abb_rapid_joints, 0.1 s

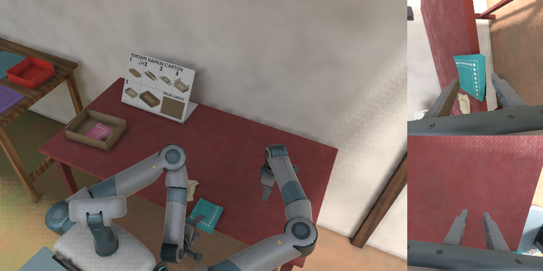R joints 103 37 -96 82 -81 93 -53, 691 -261 905, 0 0 -100, -99 -13 0, 36. L joints 105 -21 -115 130 61 -111 71, 438 -82 825, 83 11 -55, -54 -7 -84, 74. Torso joints 547. Base. Camera -229 -520 2158, 60 38 -70, 56 -83 2
T_ROB_R: MoveAbsJ [102.6,36.9,-95.6,81.6,-80.7,93.4,-53.2], vmax, fine, tool0;
T_ROB_R: g_MoveTo 36.0;
T_ROB_L: MoveAbsJ [105.2,-21.1,-115.4,130.3,61.1,-111.2,70.7], vmax, fine, tool0;
T_ROB_L: g_MoveTo 73.6;
Set_torso [546.6];
Set_base [0.0,0.0,0.0];

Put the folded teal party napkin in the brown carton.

T_ROB_L: MoveAbsJ [105.2,-20.9,-115.8,130.0,60.6,-110.8,70.4], vmax, fine, tool0;
Set_base [0.2,0.0,0.0];
